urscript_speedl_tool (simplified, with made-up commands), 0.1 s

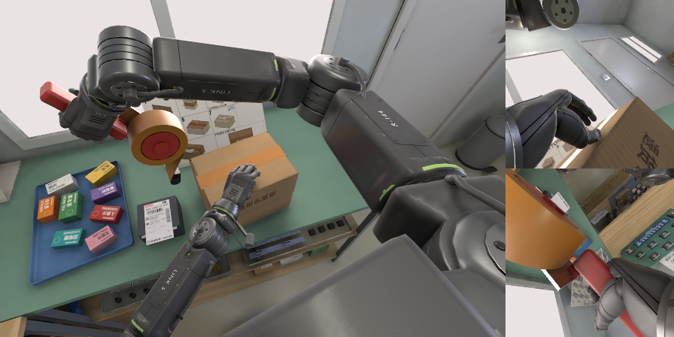R -295 296 345, -65 32 69, -38 66 -65, 0, tips -20 13 97, 14 24 73, 5 24 67, -7 19 63, -15 22 66. L 5 540 368, 34 60 73, -26 80 -53, 13, tips 13 -27 104, 18 -53 106, 4 -53 105, -10 -54 102, -24 -54 92. Base. Head -26 53. Camera 1573, 0 80 60, 100 0 0

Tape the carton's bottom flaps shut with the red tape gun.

right: speedl(in_tool([0.000, 0.000, 0.000, 0.00, 0.00, 0.00]), a=5)
right: rq_move(255)
right: set_thumb([0.000, 0.000, 0.000])
right: set_index([0.000, 0.000, 0.000])
right: set_middle([0.000, 0.000, 0.000])
right: set_ring([0.000, 0.000, 0.000])
right: set_little([0.000, 0.000, 0.000])
left: speedl(in_tool([-0.008, -0.048, -0.027, -0.02, 0.13, 0.06]), a=5)
left: rq_move(138)
left: set_thumb([0.000, 0.000, 0.000])
left: set_index([0.000, 0.000, 0.000])
left: set_middle([0.000, 0.000, 0.000])
left: set_ring([0.000, 0.000, 0.000])
left: set_little([0.000, 0.000, 0.000])
set_base([0.000, 0.000, 0.00])
set_head([0.00, 0.00])
